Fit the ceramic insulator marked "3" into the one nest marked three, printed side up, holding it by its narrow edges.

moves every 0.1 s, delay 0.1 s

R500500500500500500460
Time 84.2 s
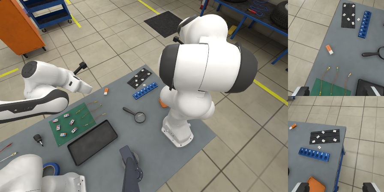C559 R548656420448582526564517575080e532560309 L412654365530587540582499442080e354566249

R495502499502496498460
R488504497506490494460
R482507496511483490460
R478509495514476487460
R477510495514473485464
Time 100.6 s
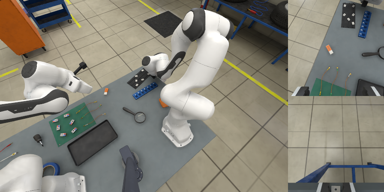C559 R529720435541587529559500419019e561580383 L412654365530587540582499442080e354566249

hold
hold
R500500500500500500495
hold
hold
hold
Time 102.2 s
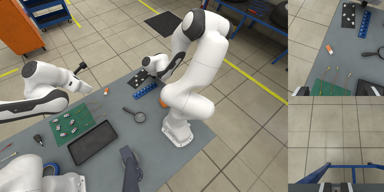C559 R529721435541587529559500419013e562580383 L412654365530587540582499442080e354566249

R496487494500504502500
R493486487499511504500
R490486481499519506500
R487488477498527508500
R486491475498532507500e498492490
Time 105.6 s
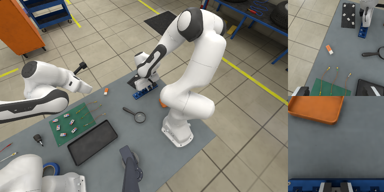C559 R508718398529587459419500441013e555578383 L412654365530587540582499442080e354566249

hold
hold
R500500500500500500510
R500500500500500500505
hold
hold
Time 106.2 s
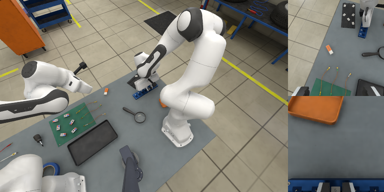C559 R508718398529587459419500441018e555578383 L412654365530587540582499442080e354566249

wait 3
R500498500
R500495500
R500492500
R499485502
R497473506
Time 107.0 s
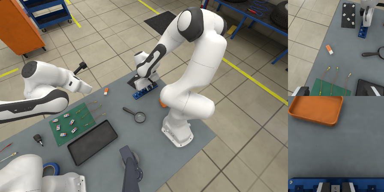C559 R508716398529587459419500441018e555577381 L412654365530587540582499442080e354566249

R493467510e497483478
R490467514e497488482
R490473515
R492482512
R496490507
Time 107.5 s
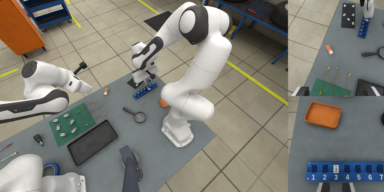C559 R504700404529587460419500441018e553569371 L412654365530587540582499442080e354566249

R499496503
hold
hold
R499500500
hold
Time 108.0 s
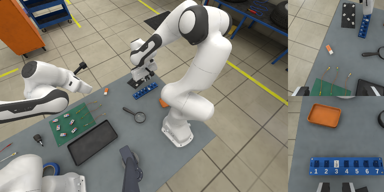C559 R503698406529587459419500441018e552569370 L412654365530587540582499442080e354566249

hold
hold
hold
hold
hold
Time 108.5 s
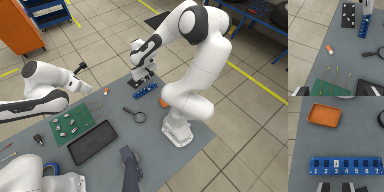C559 R503698406529587459419500441018e552569370 L412654365530587540582499442080e354566249

done
